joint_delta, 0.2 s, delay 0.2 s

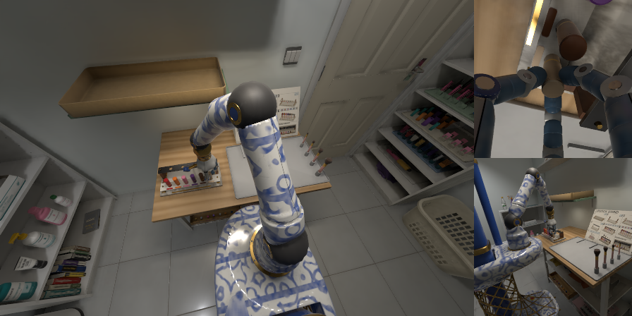R joints -12 33 18 114 -18 35 52, 441 193 86, 2 1 -100, 98 -18 2, 14, tips 0 -15 145, 13 7 146, -13 8 146. Torso joints 506. Base. Head -11 54. Camera 12 136 771, 58 -12 -80, -20 -98 0

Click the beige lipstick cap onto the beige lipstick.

R500501500500500500500509t500496500i506503500m495503500 B500500500 E500500
